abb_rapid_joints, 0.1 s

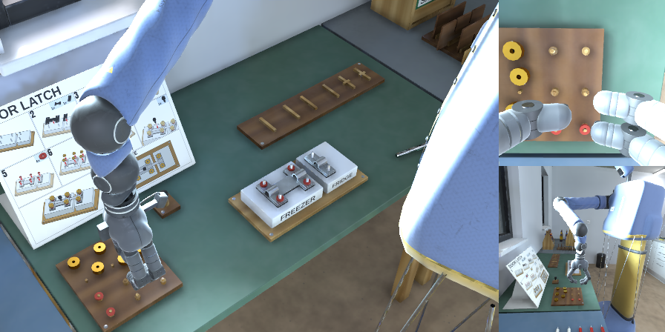R joints 83 -5 -113 89 -68 -6 27, 608 241 99, -1 0 -100, -92 40 1, 18, tips 0 -21 158, 15 19 160, -15 19 160. Torso joints 877. Base. Camera 48 766 1111, 36 -61 -71, -86 -52 1
MoveAbsJ [83.5,-5.0,-112.9,88.9,-67.6,-6.0,27.4], vmax, fine, tool0;
g_MoveTo 17.7;
Set_thumb [0.0,-20.9,158.5];
Set_index [15.2,19.3,160.2];
Set_middle [-15.2,19.4,160.1];
Set_torso [876.6];
Set_base [0.0,0.0,0.0];

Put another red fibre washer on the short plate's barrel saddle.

MoveAbsJ [82.4,-9.8,-114.1,81.6,-66.1,-4.3,13.5], vmax, fine, tool0;
g_MoveTo 17.9;
Set_thumb [0.0,-21.5,158.5];
Set_index [15.2,19.5,160.1];
Set_middle [-15.2,19.8,160.4];
Set_base [0.0,-0.1,0.0];
